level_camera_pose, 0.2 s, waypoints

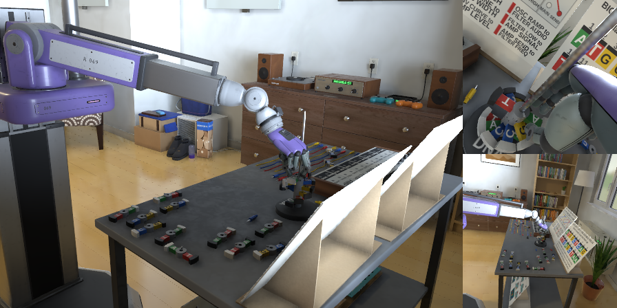R 188 402 1072, 10 99 6, 77 -4 -64, 23, tips 15 31 122, 23 70 122, 7 67 123, -7 29 66, -18 31 58. Base. Camera 525, 1 31 95, 100 -3 0
R547600518510599506577496436023t500500500i500500500m500500500r500500500l500500500 B500500500

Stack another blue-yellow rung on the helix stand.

R544597516510599506576496435037t500493500i500507501m500505500r499501508l500500509
